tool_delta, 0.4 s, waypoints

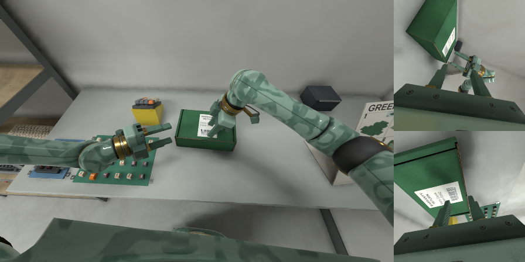R 53 439 329, -37 93 4, -10 1 -99, 41. L -95 403 279, 87 16 46, 9 -98 18, 55. Base. Head 6 54. Camera 559, 0 81 59, 100 0 0

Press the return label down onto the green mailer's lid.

R535519431500499500514 L500500500500500500500 B500500501
